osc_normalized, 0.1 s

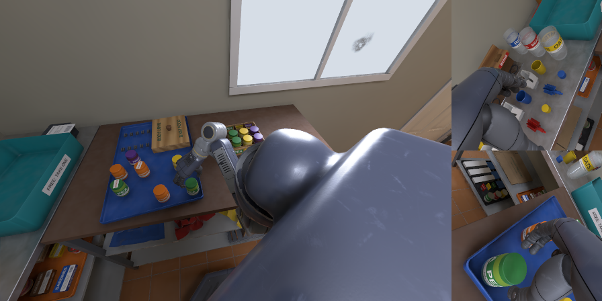R 397 -286 97, 16 -6 -99, 34 94 0, 55, tips 15 11 124, 24 82 125, 6 82 126, -10 40 66, -22 39 60. L 429 356 346, 0 0 -100, -99 -15 0, 96, tips 15 12 123, 21 -106 124, 4 -106 125, -13 -107 122, -28 -104 102. Base. Head -56 47. Camera 77 -65 662, 38 -56 -73, -83 -56 0

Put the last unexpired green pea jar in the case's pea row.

[-0.001, 0.003, -0.034, 0.000, 0.000, 0.000, -0.16, 0.000, 0.000, 0.000, 0.000, 0.000, 0.000, 0.000, 0.000, 0.000, 0.000, 0.000, 0.000, 0.000, 0.000, 0.000, 0.000, 0.000, 0.000, 0.000, 0.000, 0.000, -1.00, 0.000, 0.000, 0.000, 0.000, 0.000, 0.000, 0.000, 0.000, 0.000, 0.000, 0.000, 0.000, 0.000, 0.000, 0.000, 0.000, 0.000, 0.000, 0.000, 0.000]
